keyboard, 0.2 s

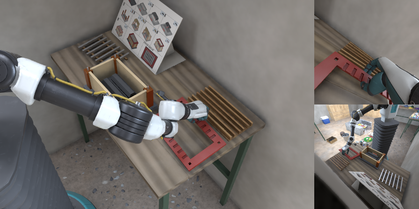R 165 1019 807, 22 97 13, 82 -25 52, 27, tips 16 29 124, 24 71 125, 6 71 125, -10 41 57, -22 41 52. Base. Camera 1071, 0 76 65, 100 0 0

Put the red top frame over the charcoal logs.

> a8 r21 s5 i4 l6 x15 little 0 1 -1
